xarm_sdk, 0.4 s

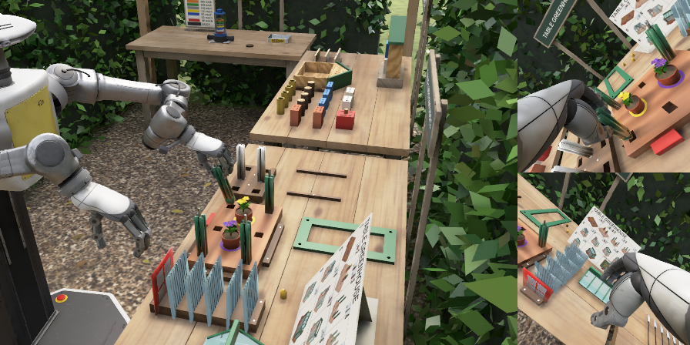R 563 -441 301, 0 0 -100, 100 1 0, 68, tips 12 9 134, 25 93 136, 6 93 136, -11 93 132. L 640 114 164, 24 19 -95, -97 14 -22, 19, tips 16 -33 134, 26 -67 135, 7 -69 135, -11 -63 131. Base. Camera 976 -1226 926, -14 86 -48, 99 15 -1
right.set_servo_cartesian([562.8, -441.2, 301.1, 179.9, 0.1, 90.4])
right.set_gripper_position(559)
right.move_thumb(11.7, 8.6, 134.0)
right.move_index(24.6, 93.0, 135.6)
right.move_middle(6.2, 93.0, 135.5)
right.move_ring(-11.1, 93.3, 131.5)
left.set_servo_cartesian([639.5, 113.9, 164.2, -167.1, 12.8, -95.3])
left.set_gripper_position(154)
left.move_thumb(15.7, -33.3, 134.1)
left.move_index(25.8, -67.3, 135.5)
left.move_middle(7.0, -69.2, 135.3)
left.move_ring(-11.0, -63.2, 131.5)
base.move(0.0, 0.0, 0.0)

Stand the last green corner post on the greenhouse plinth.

right.set_servo_cartesian([562.9, -441.3, 301.1, 179.9, 0.1, 90.4])
right.set_gripper_position(561)
right.move_thumb(11.5, 8.7, 134.0)
right.move_index(24.6, 93.1, 135.6)
right.move_middle(6.2, 92.9, 135.6)
right.move_ring(-11.0, 92.6, 131.5)
left.set_servo_cartesian([639.7, 113.0, 155.1, -165.8, 12.0, -91.9])
left.set_gripper_position(35)
left.move_thumb(17.7, -49.4, 129.1)
left.move_index(24.0, -56.2, 131.8)
left.move_middle(6.6, -63.7, 133.3)
left.move_ring(-11.0, -63.9, 131.5)
base.move(-0.1, 0.0, 0.0)
